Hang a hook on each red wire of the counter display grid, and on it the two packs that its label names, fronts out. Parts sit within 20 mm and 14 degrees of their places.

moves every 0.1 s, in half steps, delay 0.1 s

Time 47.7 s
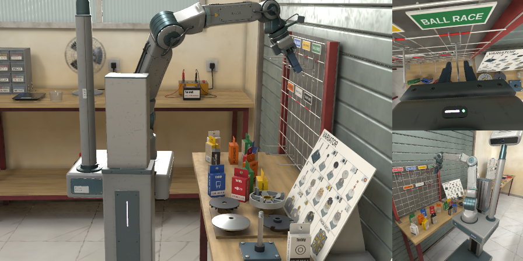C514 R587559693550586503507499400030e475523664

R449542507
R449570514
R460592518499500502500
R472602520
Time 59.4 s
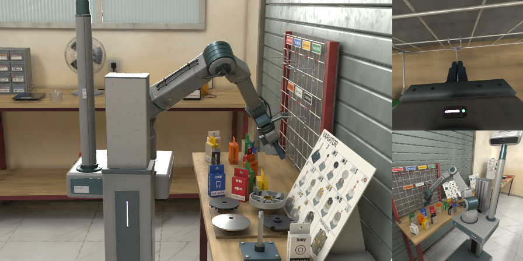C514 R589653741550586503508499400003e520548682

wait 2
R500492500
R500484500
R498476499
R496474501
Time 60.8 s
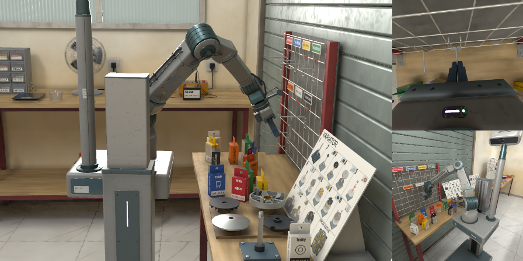C514 R582624741548588503508499400003e503532679

R504396501
R508408501499500504500
R508430501499500502500
R506454500
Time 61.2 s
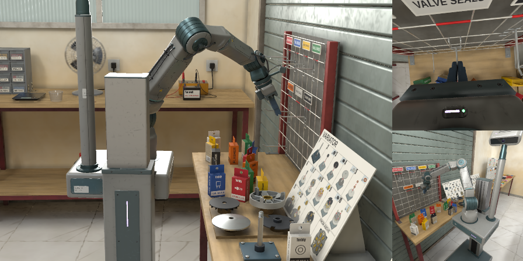C514 R583605741546589503508499400003e498528678

R504478499
R502492501
hold
R500500500
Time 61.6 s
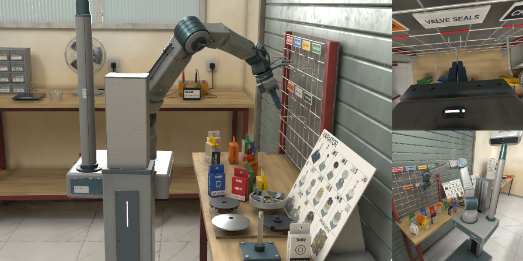C514 R584602741546589503508499400003e497527678

hold
hold
R512498502
R523498502
R525500502
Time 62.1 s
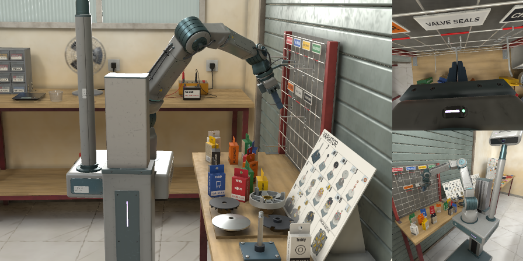C514 R586601741546589503508499400003e499529678

R521502501
R512506502
R504514499501500498500
R502518501501500496500
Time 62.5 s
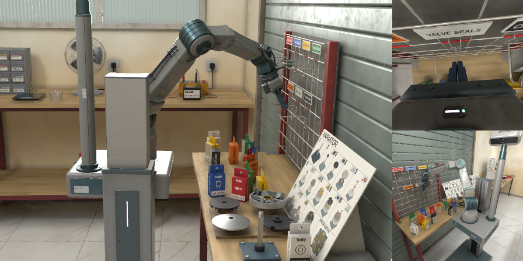C514 R589603741546589503508499400003e501530679

R502518501500500494500
R502514501500500494500
R502510501500500494500
hold
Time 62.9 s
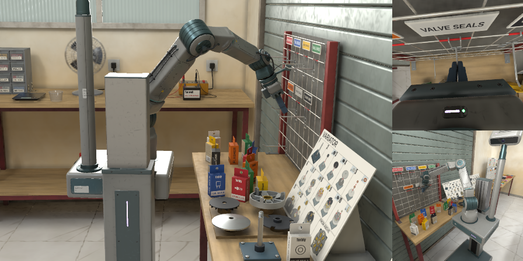C514 R589606741550586503508499400003e501530679

hold
R500500500
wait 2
R500500500500500500527
hold
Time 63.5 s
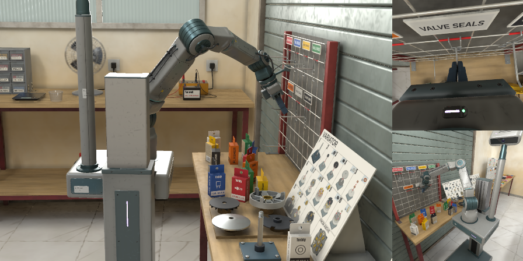C514 R589606741551586503508499400003e501530679

hold
hold
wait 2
R485496499
R471494498
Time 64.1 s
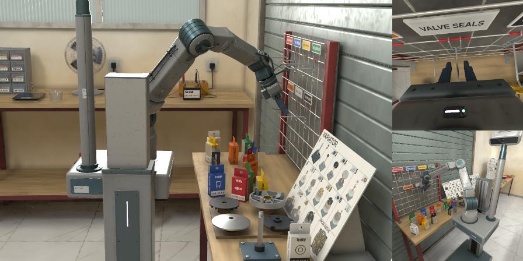C514 R589606741551586503508499400030e500529679

R456496499
R448504503
R447524513
R450544523
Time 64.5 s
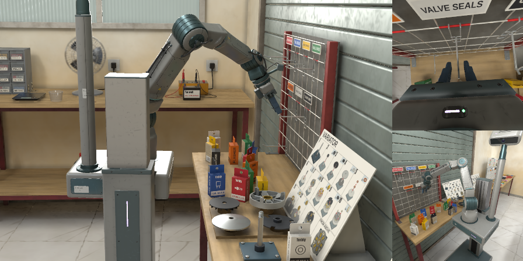C514 R580606741551586503508499400030e493524680

R463556538
R480556552
R497556569
R511558578
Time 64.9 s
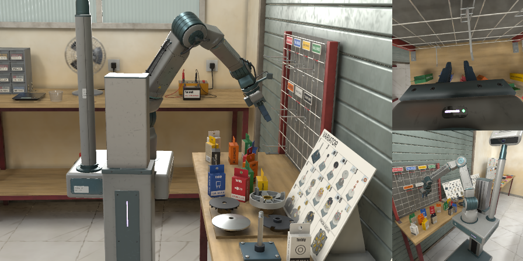C514 R573618750551586503508499400030e499526688

R521560584
R527558579
R531556568
R531552551
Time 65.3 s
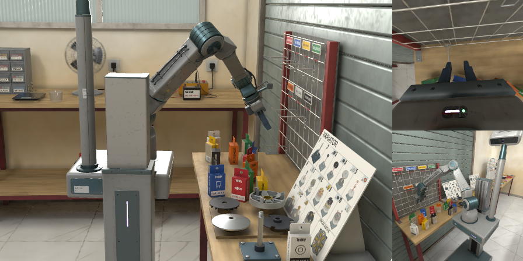C514 R578630767550586503508499400030e515537699

R525544530
R517532512
R509516503
R504506499
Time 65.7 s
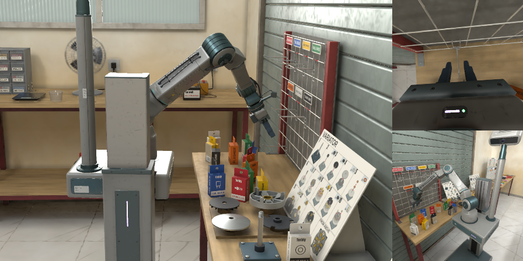C514 R583639773550586503508499400030e521543703

hold
hold
hold
R506516500
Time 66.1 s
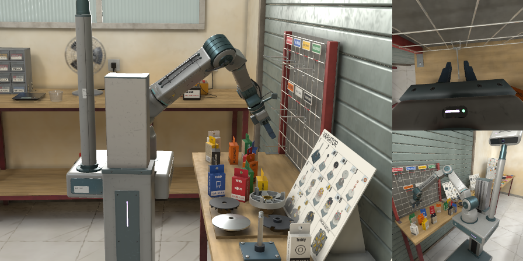C514 R583639773551586503508499400030e521543703

R515534501
R518550502
R516556502
R512548502502500501500
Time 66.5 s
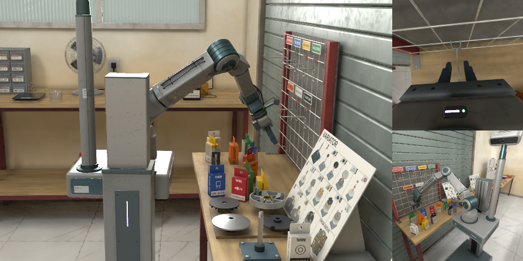C514 R586648773550586503508499400030e525549705

R508534501e520530498
R502518501e513520494
R500506500
hold
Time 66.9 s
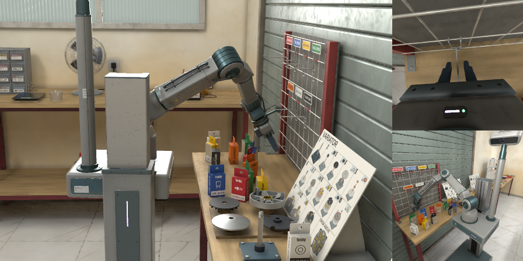C514 R587653773550586504508500400030e528554704

R501498498500500500470
hold
R500500500
hold
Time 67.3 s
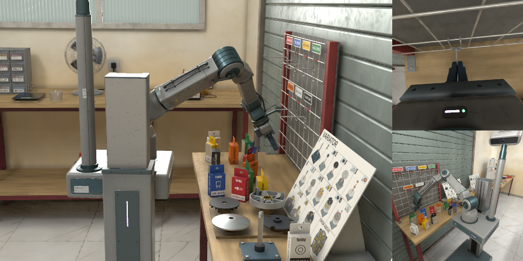C514 R587653773550586504508500400003e528554704

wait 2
R500492500
R498484499
R498476499
R496474501
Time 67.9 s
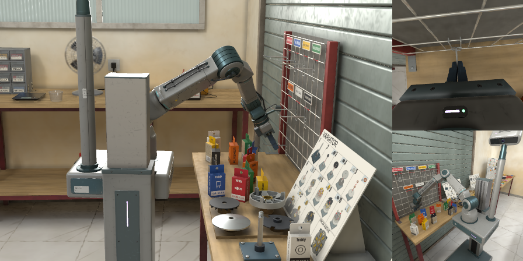C514 R587651773550586504508500400003e527552704

R485474499
R475472498
R473456497
R477438498
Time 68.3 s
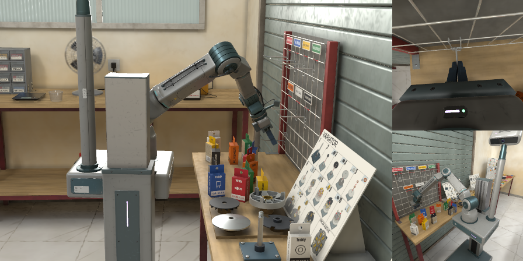C514 R584645773550586504508500400003e524547702

R484418498499500502500
R487406500499500504500
R493396502498500506500
R497392501500500506500
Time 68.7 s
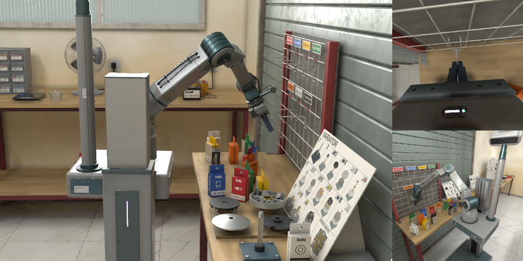C514 R580627773549587503508500400003e516538699

R502396501500500506500
R506408500
R508430503
R506454502
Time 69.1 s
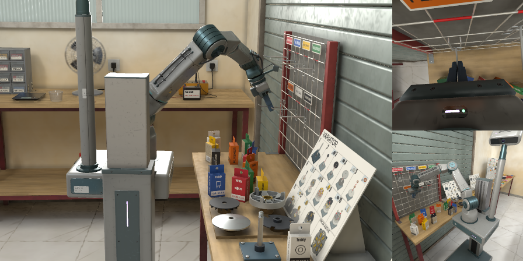C514 R581606773546589503508500400003e511534697

R504476499
hold
hold
R500500500
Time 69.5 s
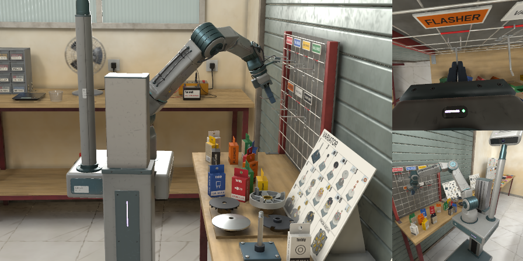C514 R582602773546589503508500400003e511533697

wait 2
R511500500
R523500500
R525500500
R521502501
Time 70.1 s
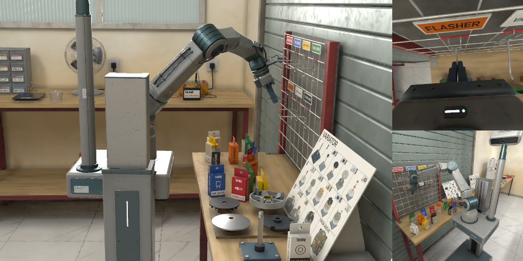C514 R585602773546589503508500400003e513535698

R510506501
R504514501501500498500
R502518501501500496500
R502518501500500494500
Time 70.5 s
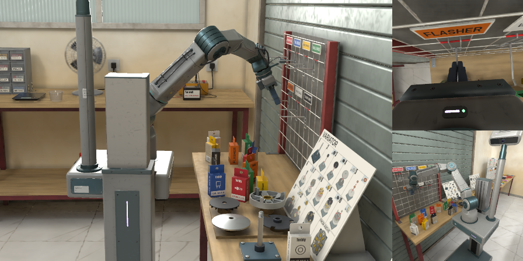C514 R587604773547588504508500400003e514536698

R503514499500500494500
R503510499501500496500
R502504501501500496500
R500502500
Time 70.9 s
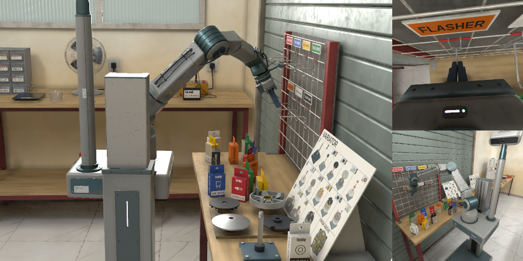C514 R587607773550586504508500400003e513535698

hold
hold
R500502500500500500527
hold
hold
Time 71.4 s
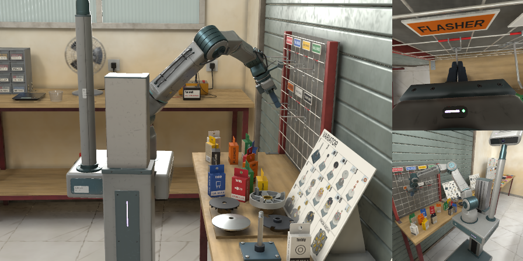C514 R587607773550586504507500400028e513536698

hold
R500498500
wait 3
R485496499
R471494498
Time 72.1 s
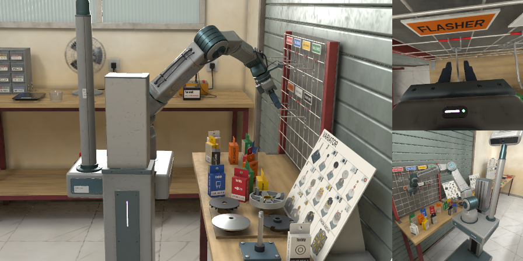C514 R587607773550586504507500400030e513535698

R456500499
R446512502499500502539
R435534509
R428552513
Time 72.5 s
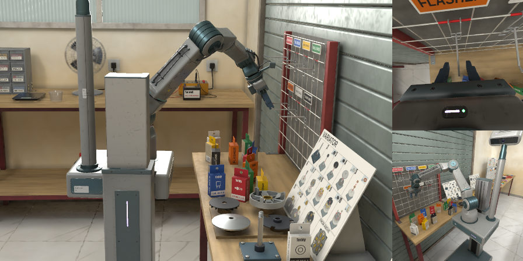C514 R576609774550587504507500400069e508531698

R421562515
R417566513
R414564514
R414564514
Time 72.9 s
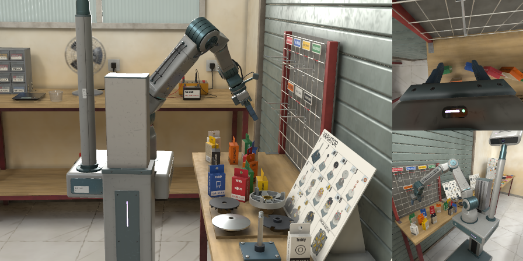C514 R558623777550586504508500400069e505528702

R421558513
R433552510
R455544508499498502500
R475534504
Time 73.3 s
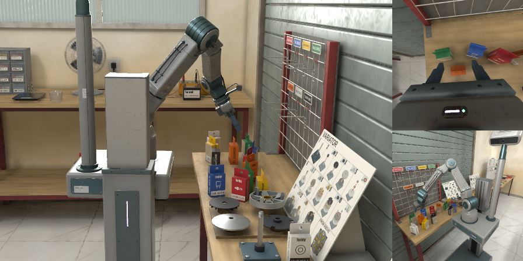C514 R544634779550587504508500400069e506529708

R491520501
R496508499
hold
hold
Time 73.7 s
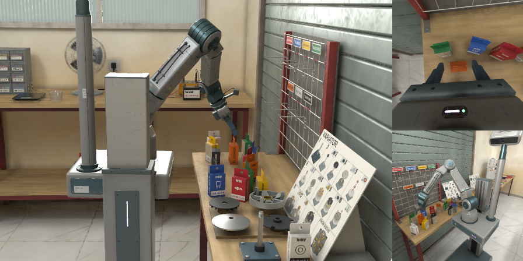C514 R543637779549587504508500400069e508530709

hold
R500522500501500498500
R500546500499500496500
R500564500
R500568500499500497497
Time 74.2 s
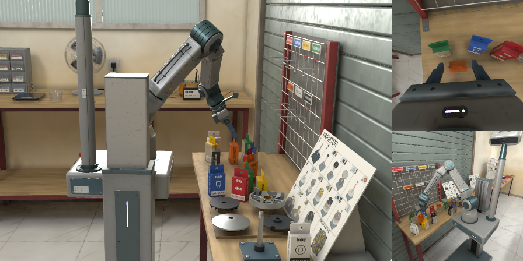C514 R543643779551586504508499400069e513535712

R501560498
R500546500e524528517
R501526498500500500497
hold
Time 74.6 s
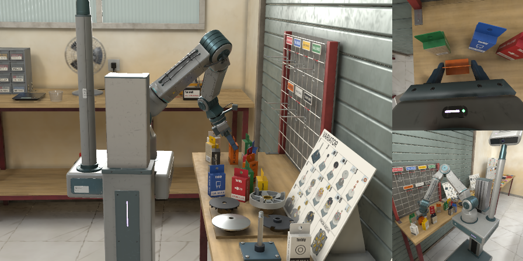C514 R543655779551586504509499400063e518541716

R500500500500500500497
R500498500
R500498500500500500497
hold
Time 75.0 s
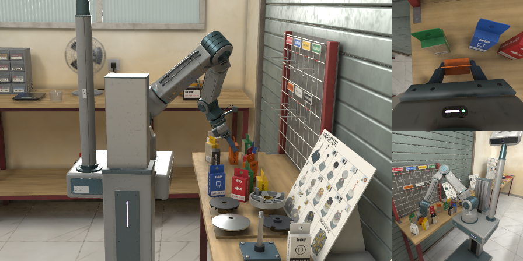C514 R543655779551586504509499400057e518541716

R500500500500500500497
hold
R500500500500500500497
hold
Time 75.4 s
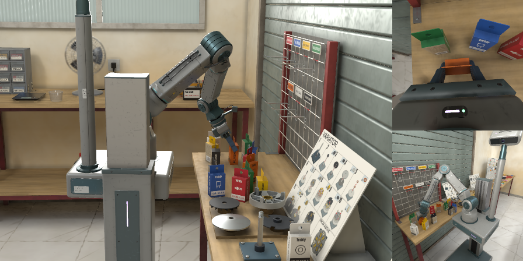C514 R543655779551586504509499400053e518541716

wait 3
R500480500500500500497
R503458499
R510434497
R518420496
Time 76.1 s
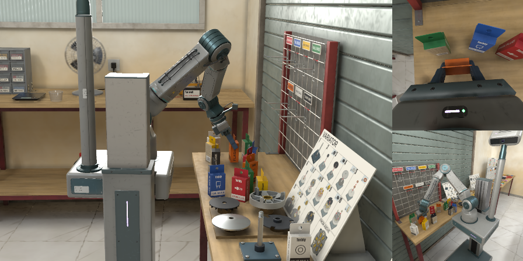C514 R544649779552586504509499400053e514536713

R532418492e451452466
R544420488
R552420484
R555418481500502500500
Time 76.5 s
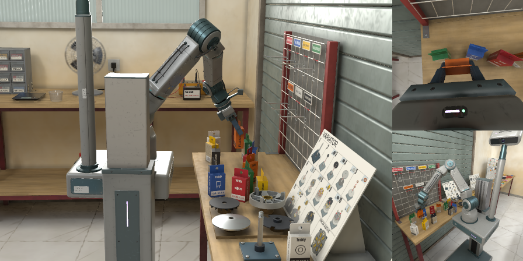C514 R551632777551586504509499400053e505528705

R556416479
R553418481
R546430484
R539448490500500500500
